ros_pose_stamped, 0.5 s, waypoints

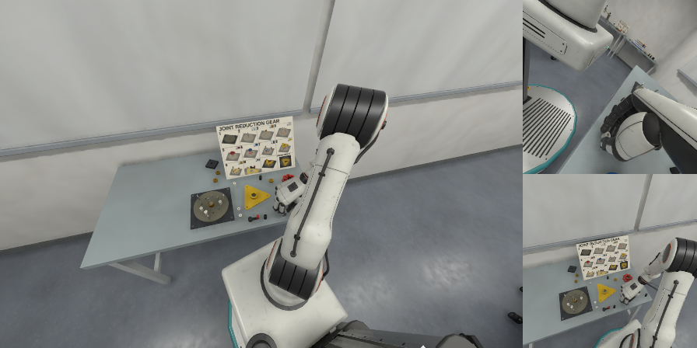R 315 -178 25, 0 5 -100, 9 99 5, 6, tips 21 53 177, 34 79 178, 9 80 178, -14 57 93, -30 55 84. Camera 9 119 804, 56 -30 -77, -47 -88 0
pose: {position: {x: 0.3149, y: -0.1785, z: 0.0252}, orientation: {x: -0.047, y: -0.999, z: -0.027, w: 0.001}}
gripper: {position: 0.0060}
thumb: {thumb_x: 0.0214, thumb_y: 0.0526, thumb_z: 0.1769}
index: {index_x: 0.0338, index_y: 0.0794, index_z: 0.1780}
middle: {middle_x: 0.0092, middle_y: 0.0805, middle_z: 0.1778}
ring: {ring_x: -0.0137, ring_y: 0.0572, ring_z: 0.0933}
little: {little_x: -0.0304, little_y: 0.0553, little_z: 0.0842}

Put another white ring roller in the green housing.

pose: {position: {x: 0.3201, y: -0.1726, z: 0.0423}, orientation: {x: -0.069, y: -0.997, z: -0.028, w: 0.001}}
gripper: {position: 0.0000}
thumb: {thumb_x: 0.0222, thumb_y: 0.0627, thumb_z: 0.1733}
index: {index_x: 0.0329, index_y: 0.0744, index_z: 0.1759}
middle: {middle_x: 0.0090, middle_y: 0.0755, middle_z: 0.1759}
ring: {ring_x: -0.0146, ring_y: 0.0572, ring_z: 0.0851}
little: {little_x: -0.0288, little_y: 0.0574, little_z: 0.0772}
